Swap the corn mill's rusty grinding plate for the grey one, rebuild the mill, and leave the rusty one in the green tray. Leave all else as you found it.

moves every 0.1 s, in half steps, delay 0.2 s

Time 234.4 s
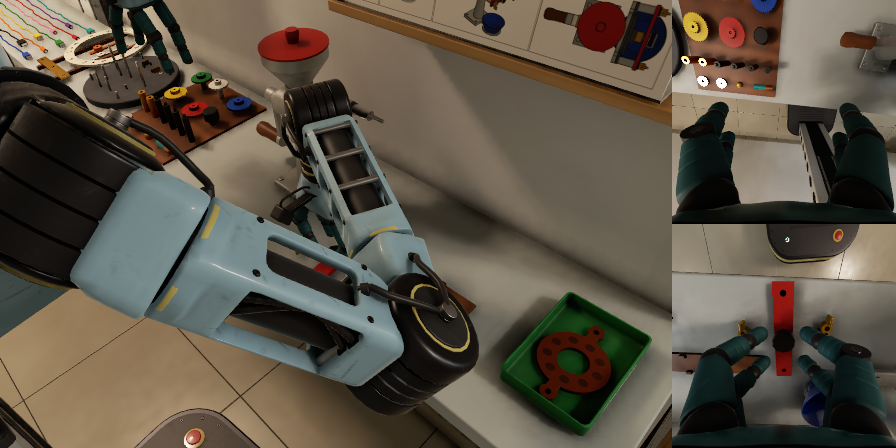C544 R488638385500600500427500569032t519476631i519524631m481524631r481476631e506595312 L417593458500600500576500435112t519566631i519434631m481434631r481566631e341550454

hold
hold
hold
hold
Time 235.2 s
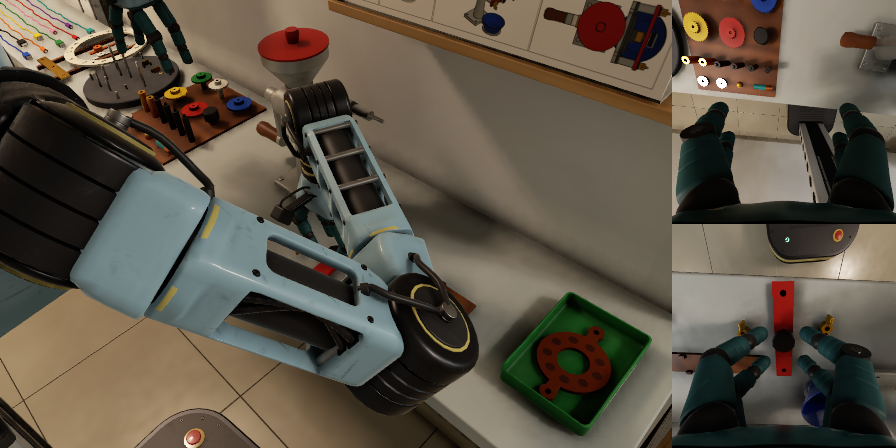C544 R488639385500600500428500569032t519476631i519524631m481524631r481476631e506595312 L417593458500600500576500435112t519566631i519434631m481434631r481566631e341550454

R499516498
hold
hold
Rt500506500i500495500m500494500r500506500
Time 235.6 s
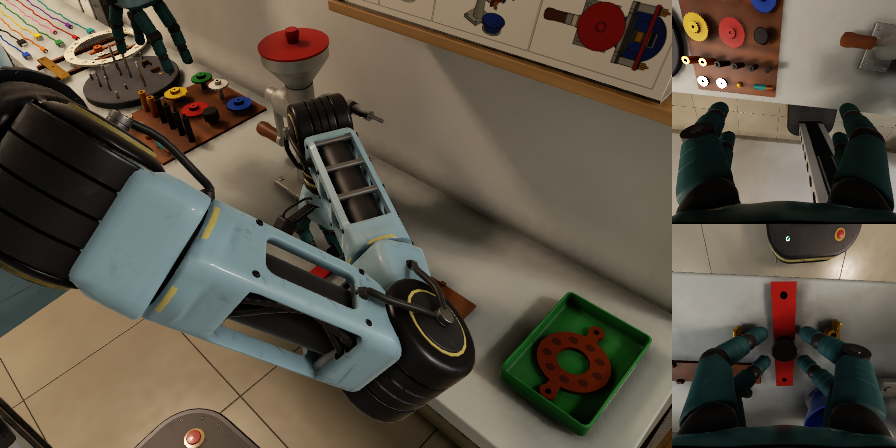C544 R488643385500600500427500569032t519476631i519524631m481524631r481476631e505596311 L417593458500600500576500435112t519566631i519434631m481434631r481566631e341550454

hold
Rt500506500i500495500m500494500r500506500
Rt500506500i500495500m500494500r500506500
Rt500506500i500495500m500494500r500506500
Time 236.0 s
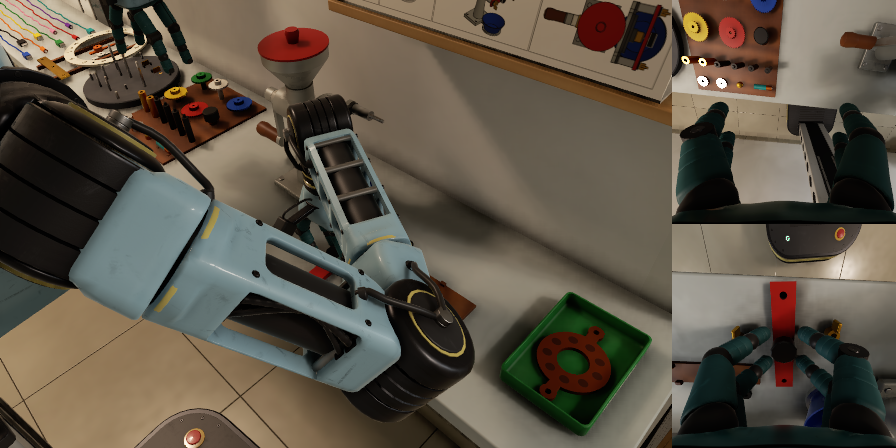C544 R488643385500600500427500569025t519480631i519521631m481520632r481480631e505596311 L417593458500600500576500435112t519566631i519434631m481434631r481566631e341550454

Rt500506500i500495500m500494500r500506500
Rt500500499i500495500m500499500r500501500
Ri500495500
Ri500495500
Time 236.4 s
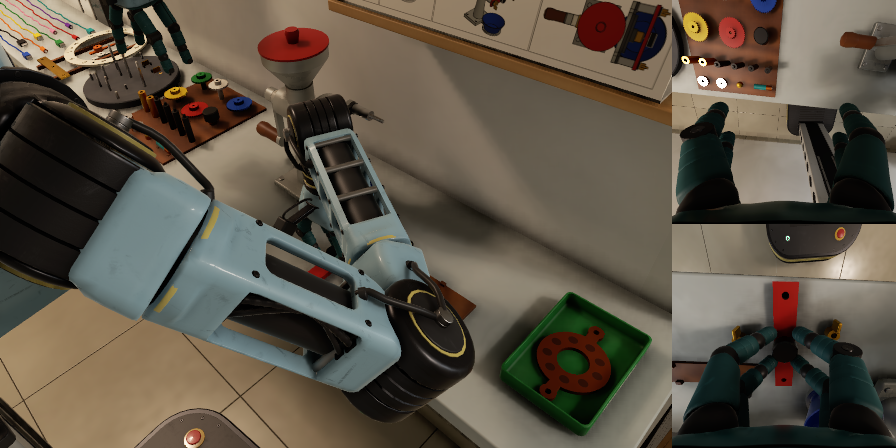C544 R488643385500600500427500569014t519486632i519516631m481514632r481485632e505596311 L417593458500600500576500435112t519566631i519434631m481434631r481566631e341550454

Rt500499500i500495500
R500502497i500498499m500497499r500503499
Rt500506498i500490495m500488495r500512495
Rt500512495i500482491m500480491r500520491
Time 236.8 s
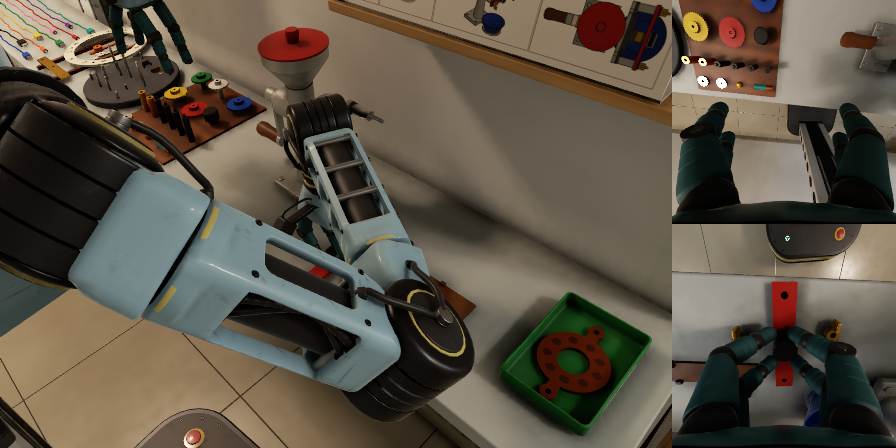C544 R488643385500600500427500569011t519485631i519512631m481514632r481485631e505596311 L417593458500600500576500435112t519566631i519434631m481434631r481566631e341550454

Rt500515493i500478488m500477488r500523488
Rt500513494
hold
hold
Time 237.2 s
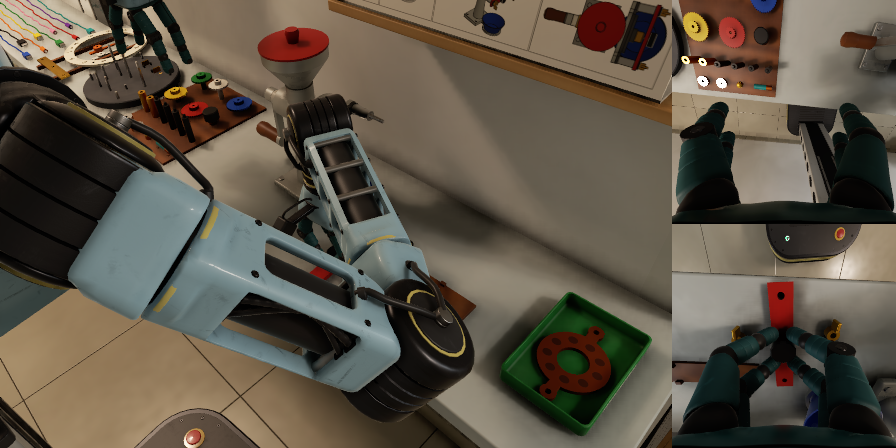C544 R488643385500600500427500569007t519487630i519510630m481511630r481488630e505596311 L417593458500600500576500435112t519566631i519434631m481434631r481566631e341550454

hold
hold
hold
hold
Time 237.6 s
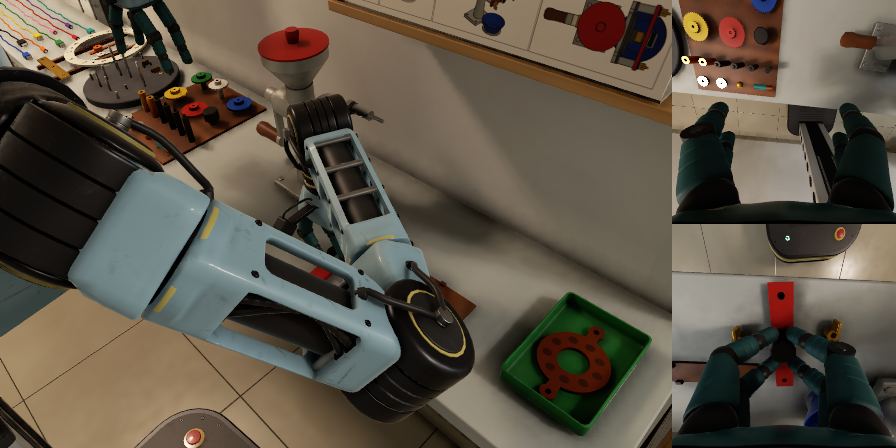C544 R488643385500600500427500569007t519487630i519510630m481511630r481488630e505596311 L417593458500600500576500435112t519566631i519434631m481434631r481566631e341550454

hold
hold
hold
hold
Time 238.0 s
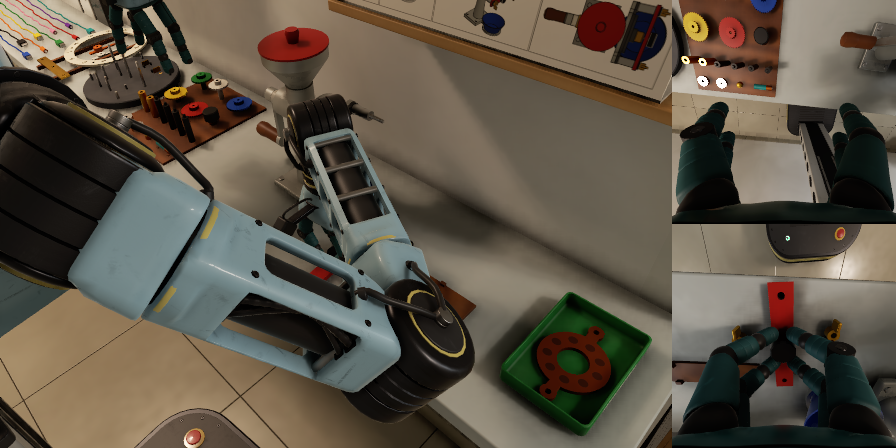C544 R488643385500600500427500569007t519487630i519510630m481511630r481488630e505596311 L417593458500600500576500435112t519566631i519434631m481434631r481566631e341550454

hold
hold
hold
hold
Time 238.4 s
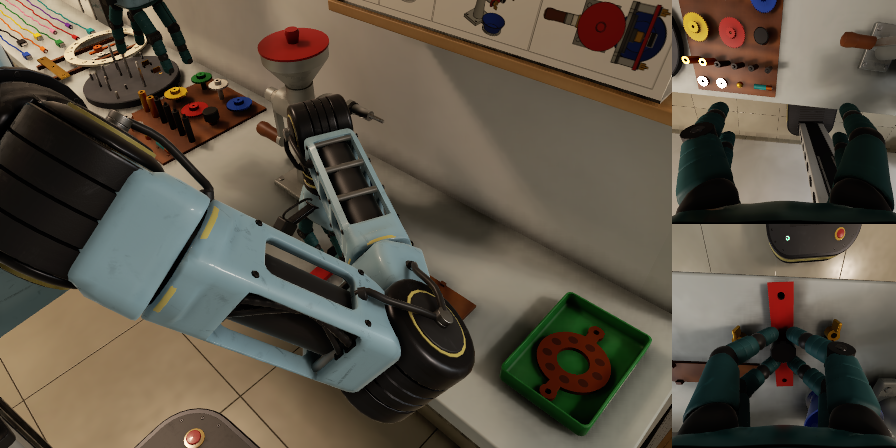C544 R488643385500600500427500569007t519487630i519510630m481511630r481488630e505596311 L417593458500600500576500435112t519566631i519434631m481434631r481566631e341550454

hold
hold
hold
hold
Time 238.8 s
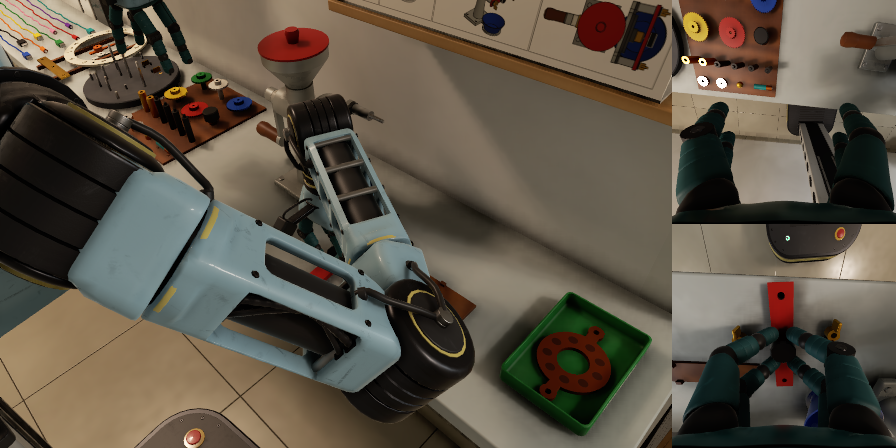C544 R488643385500600500427500569007t519487630i519510630m481511630r481488630e505596311 L417593458500600500576500435112t519566631i519434631m481434631r481566631e341550454

hold
hold
hold
hold
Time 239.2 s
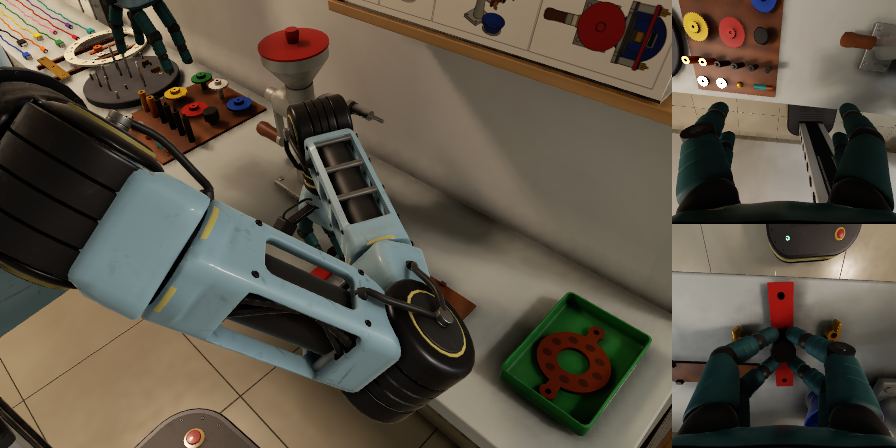C544 R488643385500600500427500569007t519487630i519510630m481511630r481488630e505596311 L417593458500600500576500435112t519566631i519434631m481434631r481566631e341550454

hold
hold
hold
hold
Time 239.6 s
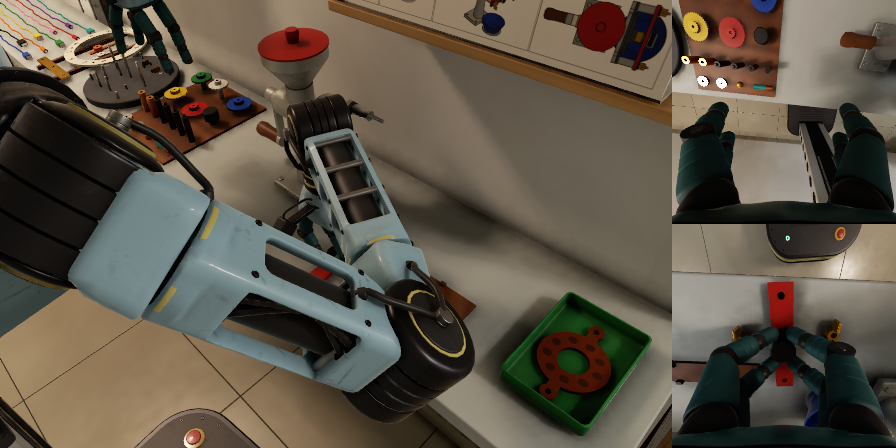C544 R488643385500600500427500569007t519487630i519510630m481511630r481488630e505596311 L417593458500600500576500435112t519566631i519434631m481434631r481566631e341550454

hold
hold
hold
hold
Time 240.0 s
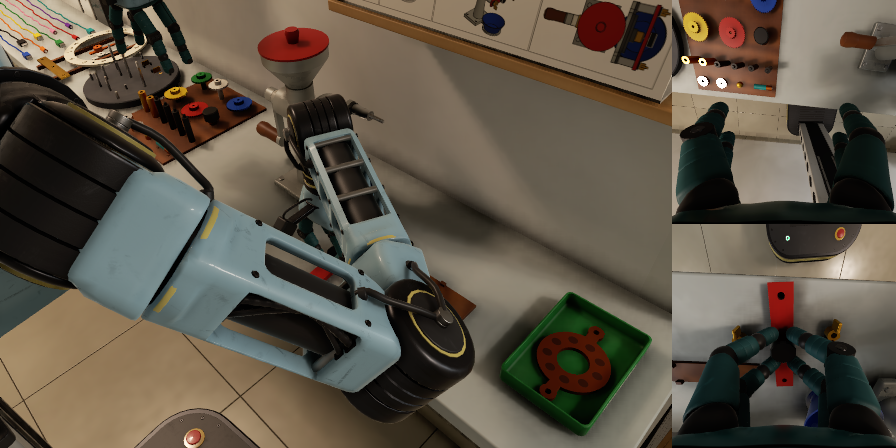C544 R488643385500600500427500569007t519487630i519510630m481511630r481488630e505596311 L417593458500600500576500435112t519566631i519434631m481434631r481566631e341550454

hold
hold
hold
hold
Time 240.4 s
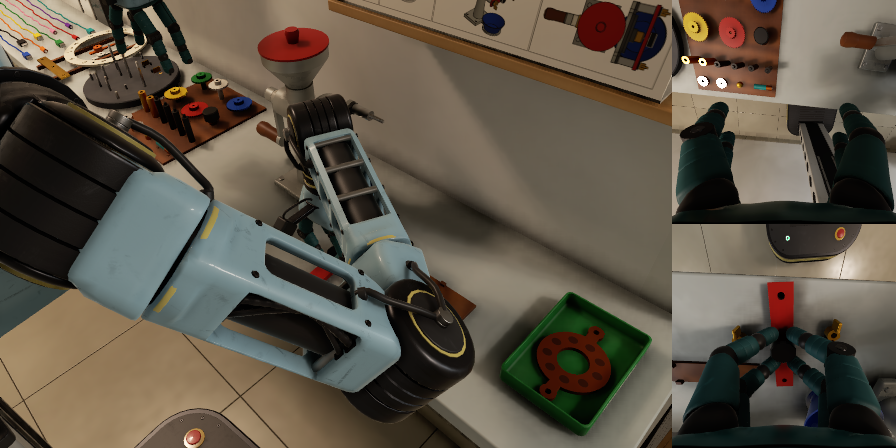C544 R488643385500600500427500569007t519487630i519510630m481511630r481488630e505596311 L417593458500600500576500435112t519566631i519434631m481434631r481566631e341550454

hold
hold
hold
hold
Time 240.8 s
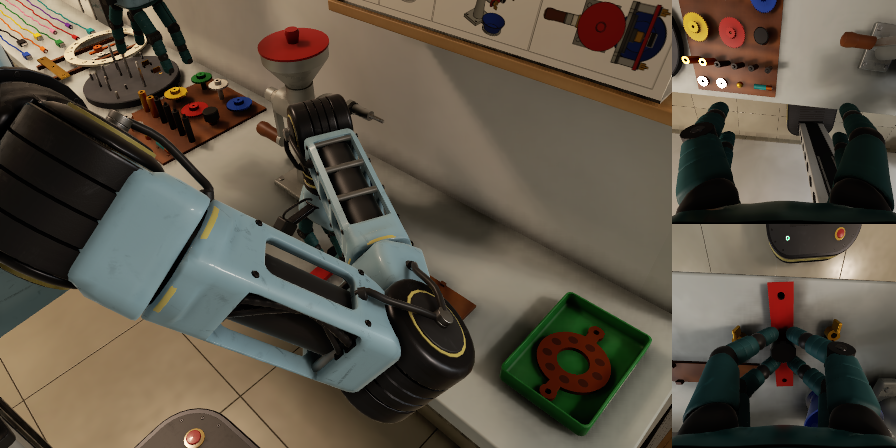C544 R488643385500600500427500569007t519487630i519510630m481511630r481488630e505596311 L417593458500600500576500435112t519566631i519434631m481434631r481566631e341550454

hold
hold
hold
hold
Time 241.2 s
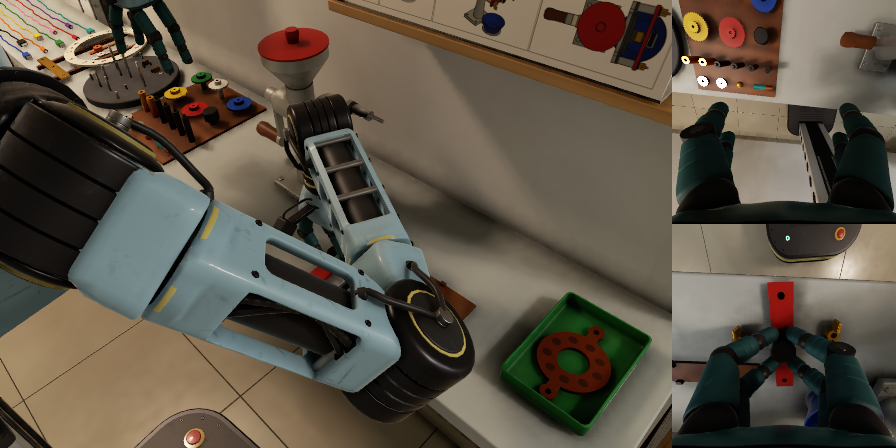C544 R488643385500600500427500569007t519487630i519510630m481511630r481488630e505596311 L417593458500600500576500435112t519566631i519434631m481434631r481566631e341550454

hold
hold
hold
hold
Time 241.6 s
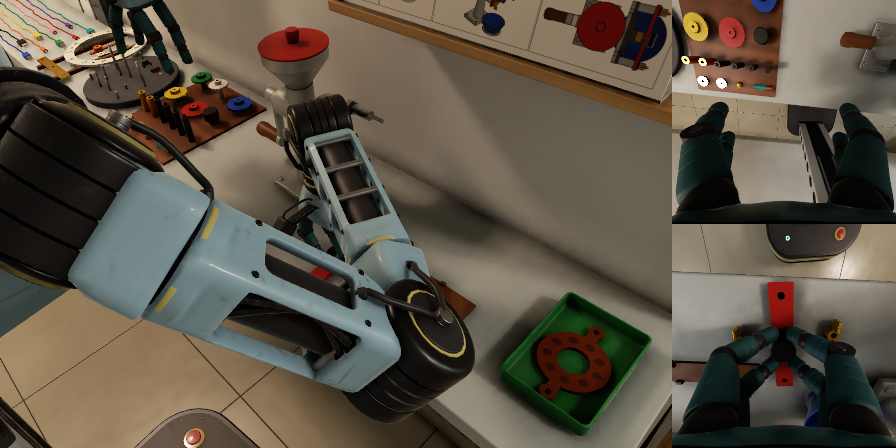C544 R488643385500600500427500569007t519487630i519510630m481511630r481488630e505596311 L417593458500600500576500435112t519566631i519434631m481434631r481566631e341550454

hold
hold
hold
hold
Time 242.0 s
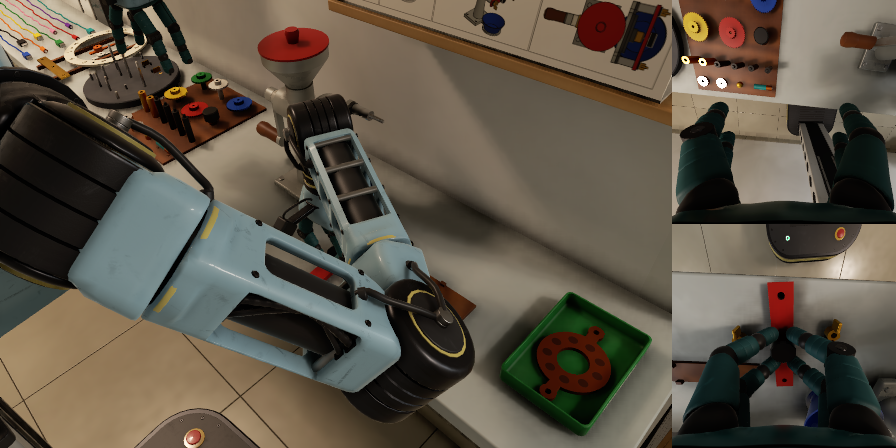C544 R488643385500600500427500569007t519487630i519510630m481511630r481488630e505596311 L417593458500600500576500435112t519566631i519434631m481434631r481566631e341550454

hold
hold
R500494500
R500488500501502502500
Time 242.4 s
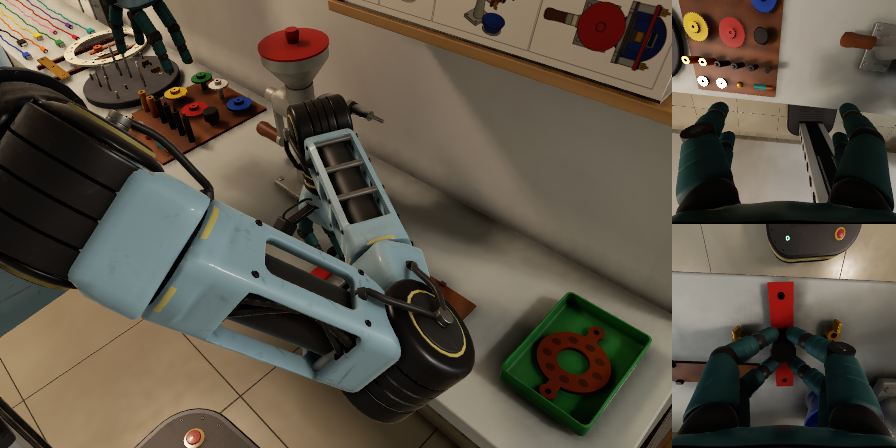C544 R488643385500600500427500569007t519487630i519510630m481511630r481488630e505596311 L417593458500600500576500435112t519566631i519434631m481434631r481566631e341550454

R503476500507502507500
R506468501515500514500
R511462505522500521500
R517462507527500527500
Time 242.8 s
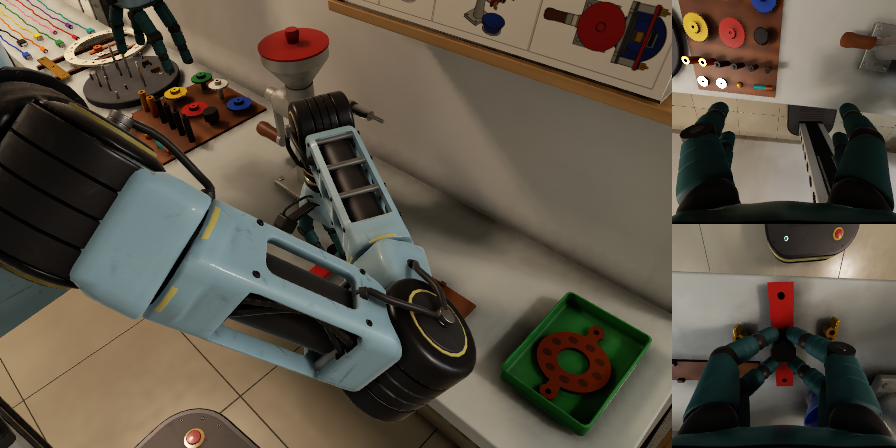C544 R488642385499600501428499569007t519487630i519510630m481511630r481488630e506596311 L417593458500600500576500435112t519566631i519434631m481434631r481566631e341550454

R523464511532502531500
R524466512533502533500
R522468514533502533500
R522470514533500533500
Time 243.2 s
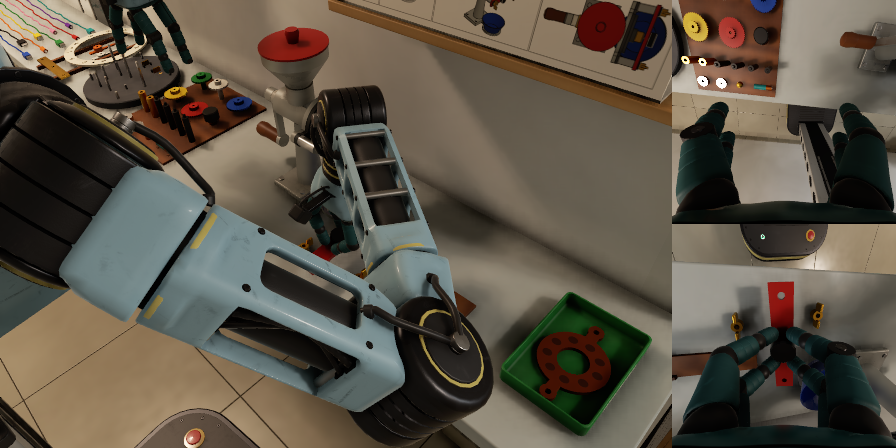C544 R490636387486598514429481568007t519487630i519510630m481511630r481488630e507593303 L417593458500600500576500435112t519566631i519434631m481434631r481566631e341550454

R523472515533500533500
R523472515534502530500
R522472516534502530500
R521472515532502531500
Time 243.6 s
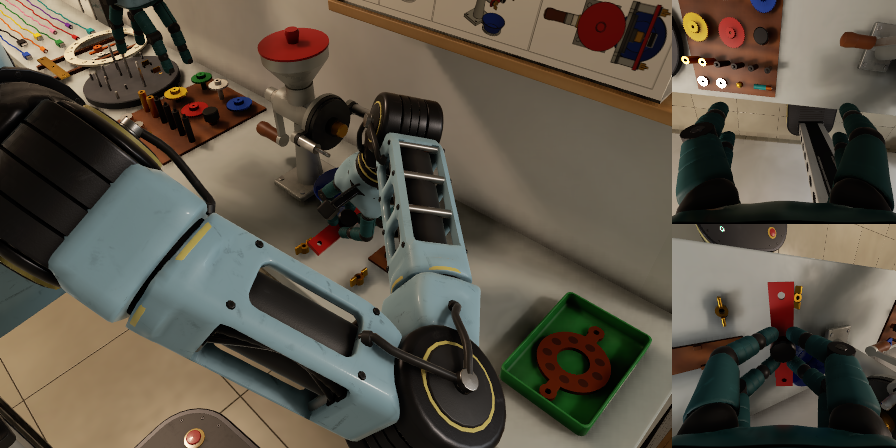C544 R494630391465587535438451561007t519487630i519510630m481511630r481488630e507590296 L417593458500600500576500435112t519566631i519434631m481434631r481566631e341550454

R519472516533502533500
R520472518533502533500
R520474518533502533500
R520474518532502531500
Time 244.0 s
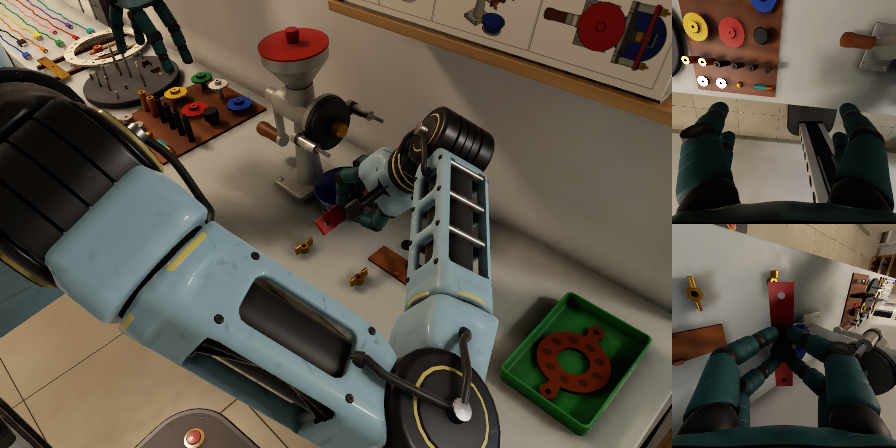C544 R497625394452573549448431551007t519487630i519510630m481511630r481488631e505592292 L417593458500600500576500435112t519566631i519434631m481434631r481566631e341550454

R517472517532502531500
R517472517534502530500
R517474517533502533500
R516474518533500533500
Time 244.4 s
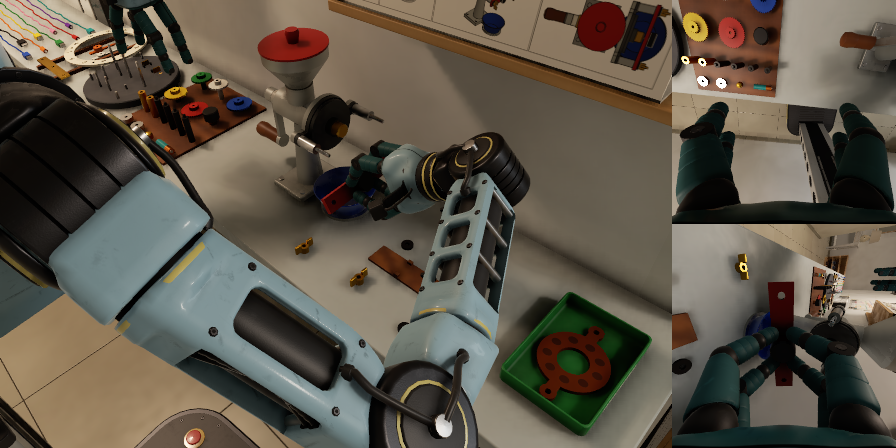C544 R501619398439547563467412534007t519487630i519510630m481510630r481488631e502596294 L417593458500600500576500435112t519566631i519434631m481434631r481566631e341550454

R515476521533500533500
R511478522532502531500
R502482523529502526500e474530543
R494486522522502521500
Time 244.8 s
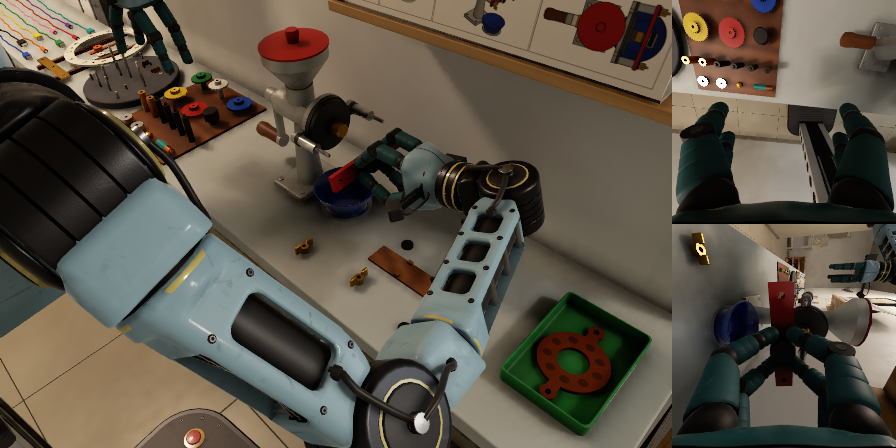C544 R504614401432520570486402515007t519487630i519510630m481510630r481488631e498601299 L417593458500600500576500435112t519566631i519434631m481434631r481566631e341550454

R492492516
hold
hold
hold
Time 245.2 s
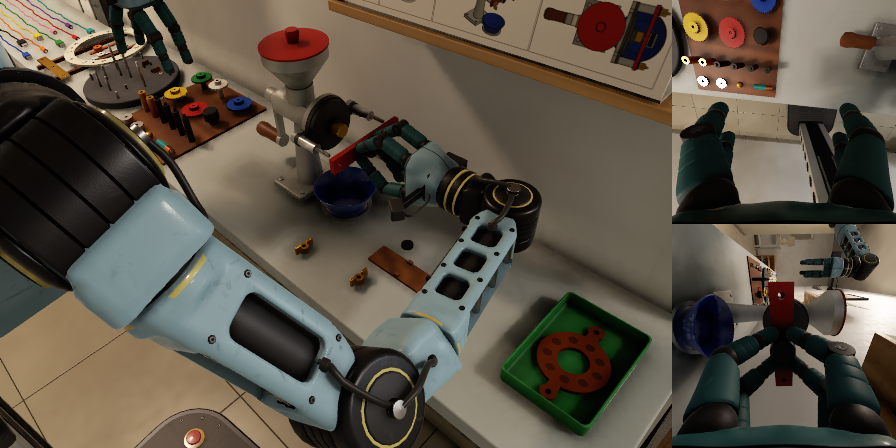C544 R504612406431501572500400500007t519487630i519510630m481510630r481488631e495606306 L417593458500600500576500435112t519566631i519434631m481434631r481566631e341550454

hold
hold
hold
hold
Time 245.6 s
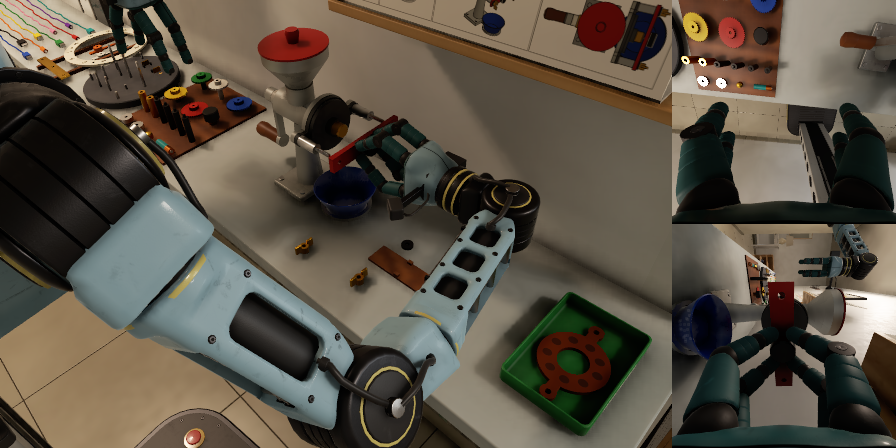C544 R504612406431500572500400500007t519487630i519510630m481510630r481488631e495606306 L417593458500600500576500435112t519566631i519434631m481434631r481566631e341550454

hold
hold
hold
R497498500501500502500
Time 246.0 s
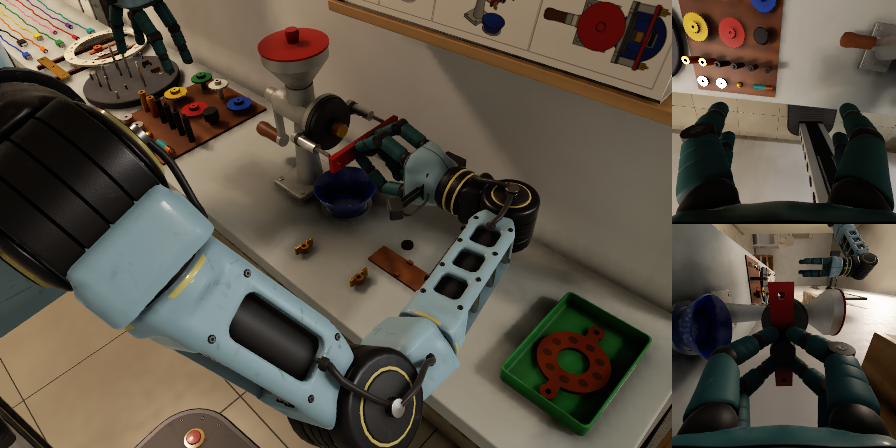C544 R504612406431500572500400500007t519487630i519510630m481510630r481488631e495606306 L417593458500600500576500435112t519566631i519434631m481434631r481566631e341550454

hold
hold
hold
hold
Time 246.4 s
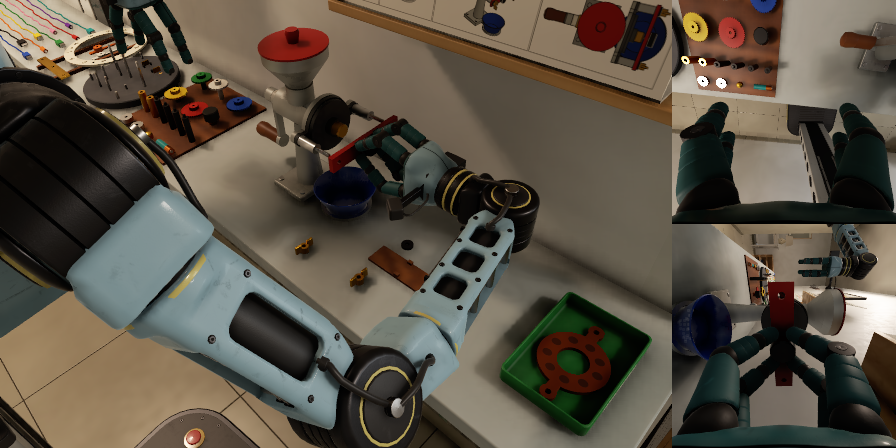C544 R504612406431500572500400500007t519487630i519510630m481510630r481488631e494606306 L417593458500600500576500435112t519566631i519434631m481434631r481566631e341550454

hold
R494494499
R491492501
R491492504500500503500
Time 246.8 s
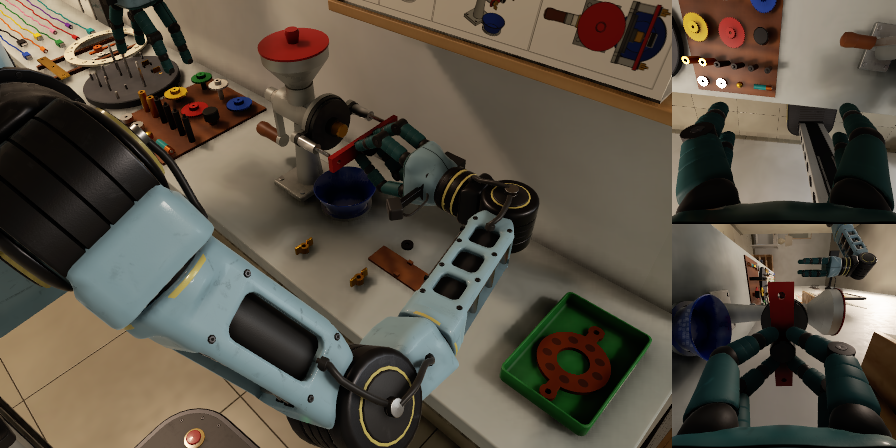C544 R504612406431500572501400500007t519487630i519510630m481510630r481488631e494606306 L417593458500600500576500435112t519566631i519434631m481434631r481566631e341550454

R491494504
R492496506
R492498506
R490498507
